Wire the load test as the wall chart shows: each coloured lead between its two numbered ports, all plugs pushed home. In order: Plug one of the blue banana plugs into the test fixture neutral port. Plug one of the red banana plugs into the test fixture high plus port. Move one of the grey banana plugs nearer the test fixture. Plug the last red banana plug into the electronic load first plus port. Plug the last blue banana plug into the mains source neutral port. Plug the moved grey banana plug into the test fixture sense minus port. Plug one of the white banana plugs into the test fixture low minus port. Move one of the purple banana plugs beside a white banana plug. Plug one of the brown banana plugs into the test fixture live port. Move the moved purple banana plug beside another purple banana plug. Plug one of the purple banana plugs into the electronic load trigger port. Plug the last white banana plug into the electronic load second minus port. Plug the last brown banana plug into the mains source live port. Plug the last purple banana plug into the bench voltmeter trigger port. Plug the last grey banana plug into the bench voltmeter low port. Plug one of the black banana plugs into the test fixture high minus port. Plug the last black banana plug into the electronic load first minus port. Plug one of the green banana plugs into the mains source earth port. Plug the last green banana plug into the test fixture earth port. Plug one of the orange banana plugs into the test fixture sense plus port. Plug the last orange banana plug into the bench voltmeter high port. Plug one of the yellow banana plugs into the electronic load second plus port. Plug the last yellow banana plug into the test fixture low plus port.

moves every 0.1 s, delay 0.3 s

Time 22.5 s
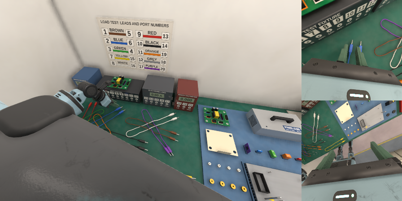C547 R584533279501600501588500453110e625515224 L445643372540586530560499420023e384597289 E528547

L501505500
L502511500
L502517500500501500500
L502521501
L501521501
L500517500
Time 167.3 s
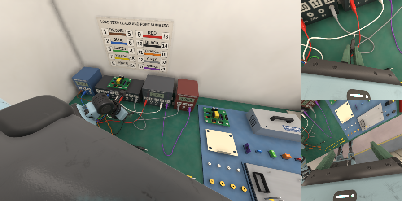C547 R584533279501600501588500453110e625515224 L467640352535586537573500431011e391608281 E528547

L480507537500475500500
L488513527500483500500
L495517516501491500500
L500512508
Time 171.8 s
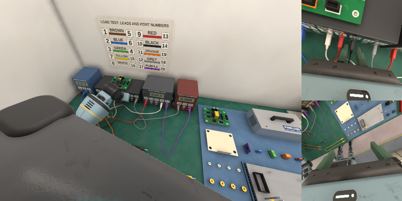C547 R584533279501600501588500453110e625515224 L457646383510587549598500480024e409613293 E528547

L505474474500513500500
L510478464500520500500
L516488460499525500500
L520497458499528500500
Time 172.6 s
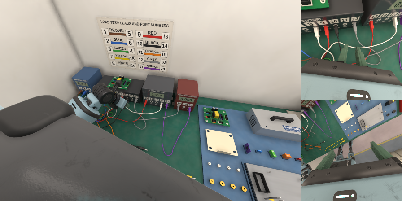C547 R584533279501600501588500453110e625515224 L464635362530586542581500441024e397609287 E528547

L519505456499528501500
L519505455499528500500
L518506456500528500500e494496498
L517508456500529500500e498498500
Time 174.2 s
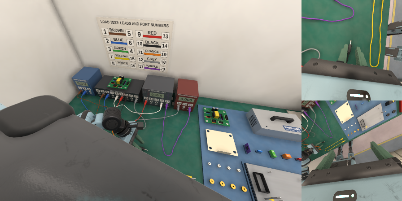C547 R584533279501600501588500453110e625515224 L488643305547587484468500405024e390604286 E528547

L501516501500498500500
L500520502
L500520501
L500516501
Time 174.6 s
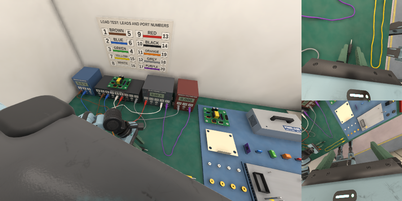C547 R584533279501600501588500453110e625515224 L488646305547587484469500405024e391605285 E528547

L500511500
L500506500
L500505500
L500505500500499500476
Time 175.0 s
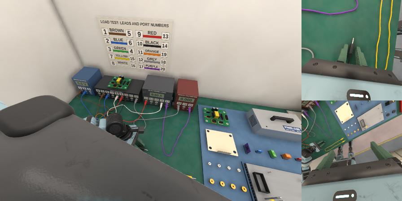C547 R584533279501600501588500453110e625515224 L488653306548587485470500405024e391607283 E528547

hold
hold
hold
hold
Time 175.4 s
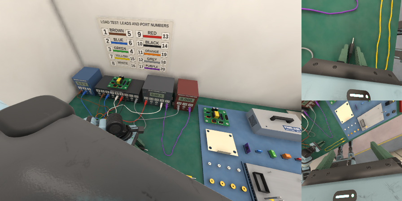C547 R584533279501600501588500453110e625515224 L488653305548586484470499405015e391607283 E528547

hold
hold
hold
L501498504e502502498
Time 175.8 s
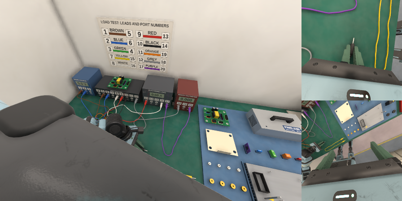C547 R584533279501600501588500453110e625515224 L488653305548586484470499405011e391607283 E528547

L502488505501497500500
L503473507501492500500
L503464513500486500500
L505474524500480500500
L508489534500475499500
L509497539500472499500
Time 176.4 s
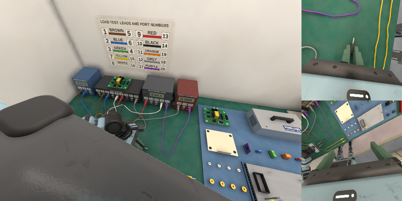C547 R584533279501600501588500453110e625515224 L488648307549587488476500403011e391607283 E528547

L507498540501471499500e522517496
L506497540501471500500
L506498539500471500500
L507497539501471499500
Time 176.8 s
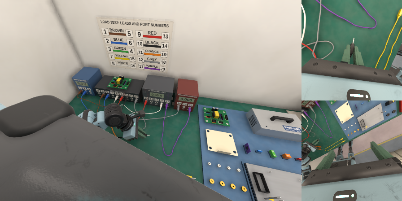C547 R584533279501600501588500453110e625515224 L492641322550586508516500401011e398612283 E528547

L506498538501471499500
L505498539501471500500
L505498539501471500500
L505497538501472500500
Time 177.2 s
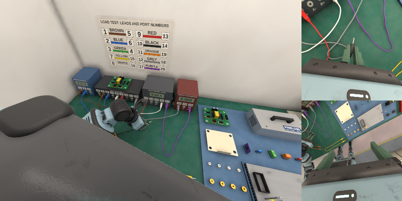C547 R584533279501600501588500453110e625515224 L494640339543586528555500417011e411618284 E528547

L504498537501472500500
L504502536501472500500
L504507533501475500500
L503513525500482500500
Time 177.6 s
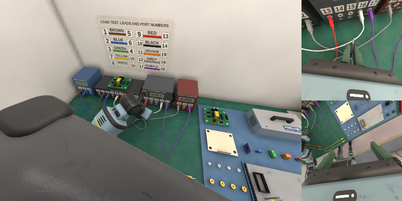C547 R584533279501600501588500453110e625515224 L496639353530586542582500443011e423620287 E528547

L501517516500490500500
L500513509501496500500
L500505505
L501500502500500500500
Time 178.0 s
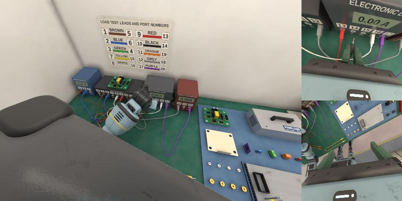C547 R584533279501600501588500453110e625515224 L498642367513586550597500475011e437621291 E528547

hold
hold
hold
hold
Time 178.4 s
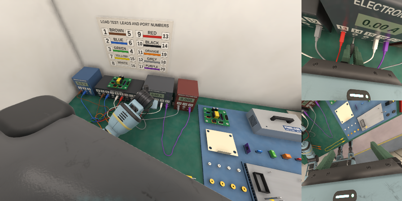C547 R584533279501600501588500453110e625515224 L498645370511585551598500478011e438621291 E528547

hold
L501501503500499500500
L502501506
L503500508
L502499509
L502500509
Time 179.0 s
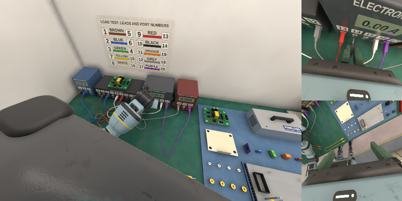C547 R584533279501600501588500453110e625515224 L499645371510586551598500479011e439620292 E528547

L502500509
L501500508
L501500506
hold
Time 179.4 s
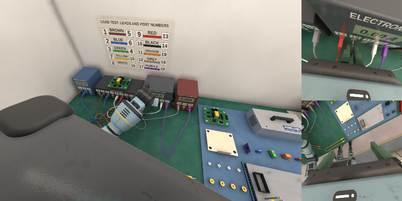C547 R584533279501600501588500453110e625515224 L500645374510586550598500479011e441619295 E528547

hold
L501500505
L501500508
L502500512
L503500515
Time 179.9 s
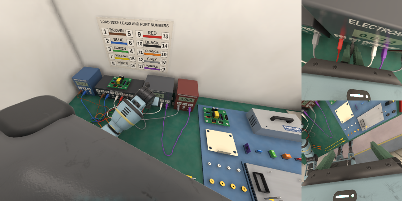C547 R584533279501600501588500453110e625515224 L500645375510586550598500479011e441619295 E528547

L502500514
hold
L500500506
L500500503
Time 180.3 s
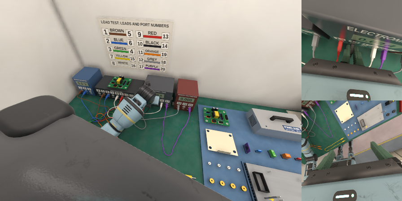C547 R584533279501600501588500453110e625515225 L501645377510587548598500479011e443618297 E528547

L500500502
hold
hold
L500500500500500500500
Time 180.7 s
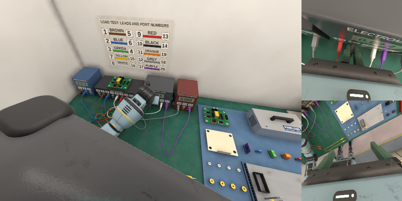C547 R584533279501600501588500453110e625515224 L500645376510586549598500479011e442618296 E528547

hold
hold
hold
L500500500500500500513
hold
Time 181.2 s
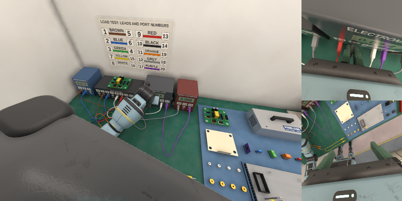C547 R584533279501600501588500453110e625515224 L500645376510586549598500479011e442618296 E528547

hold
hold
hold
L499494498502499500500
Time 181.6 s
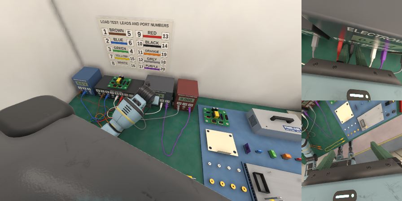C547 R584533279501600501588500453110e625515224 L500645376510586549598500479024e442618296 E528547

L498487495502497500500
L488479488501492499500
L474473480500485499500
L457478478500479500500
L445488479499474500500
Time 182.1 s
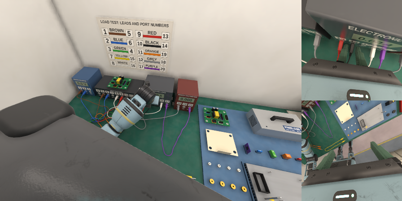C547 R584533279501600501588500453110e625515224 L500643375509586551598501481024e442618295 E528547

L438495480499472500500
L436497481500472500500
L436498480500471500500
L436499480499471501500
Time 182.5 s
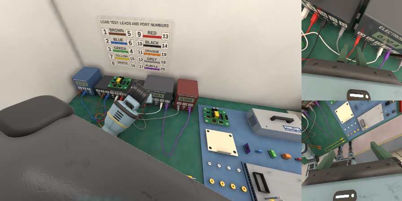C547 R584533279501600501588500453110e625515224 L483634367496586551600499509024e437622289 E528547

L437500479499471501500e482503483
L437501479500472500500
L437502479500472500500
L437503478499471500500e502506479
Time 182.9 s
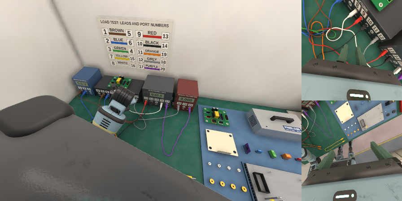C547 R584533279501600501588500453110e625515224 L456633359476586545587499549024e430624280 E528547

L437504478500471500500e513507480
L438506477500471500500e512505484
L438507478500471501500e513504491
L438508478499472500500e524503499
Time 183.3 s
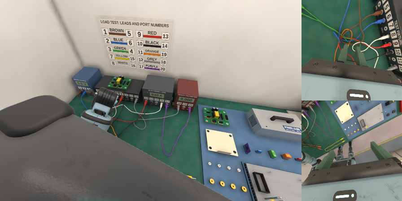C547 R584533279501600501588500453110e625515224 L430634350460586531560499580024e426626272 E528547

L438509477499472500500e533501508
L439509477500471501500e533498518
L442510477500472501500e526495526
L445510478500474500500e517492532
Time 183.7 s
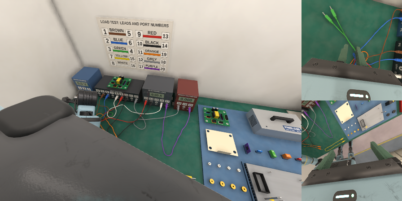C547 R584533278501600501588500453110e625515224 L403636340451587512523500597024e433628268 E528547

L456508483500479500500e509490530
L468507488499485500500e500492521
L481505493499492501500
L490504496500497501500
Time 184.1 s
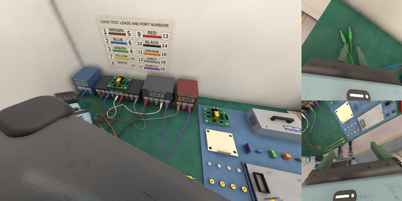C547 R584533278501600501588500453110e625515224 L379640331451587492482500598024e443626278 E528547

hold
L499501500
hold
hold
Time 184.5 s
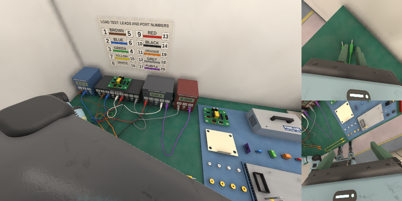C547 R584533279501600501588500453110e625515224 L369643327453587484468500595024e443624283 E528547

L499504500500498500500
L497510500500496500497
L496516501500496500500
L496520501500496500500
L497520500500497500500
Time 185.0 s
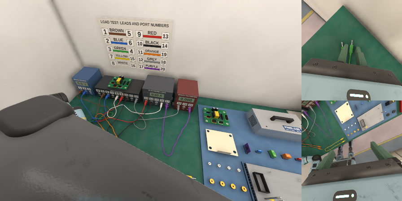C547 R584533279501600501588500453110e625515224 L369644327453587484467500595024e443624283 E528547

L499516500
L500511500
L500506500
L502502501
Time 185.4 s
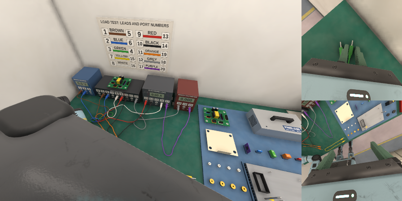C547 R584533279501600501588500453110e625515224 L367651327454586481462500592021e443624283 E528547

L504500502
L505500503
L505500502
L504499502
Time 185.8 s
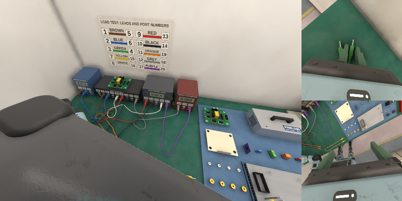C547 R584533279501600501588500453110e625515224 L368655327454586481462500592021e443624283 E528547

L502498501
hold
hold
L500500500500500500490
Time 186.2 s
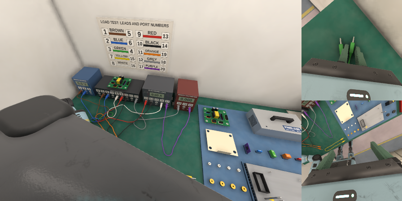C547 R584533279501600501588500453110e625515224 L370654328454586481462500592021e444624283 E528547

hold
hold
hold
L500501500
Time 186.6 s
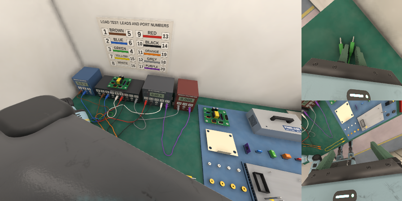C547 R584533279501600501588500453110e625515224 L370654328454586481462500592018e444624283 E528547

L500504500
L500506500500500500494
L500506500500500500494
L500505500500500499494
hold
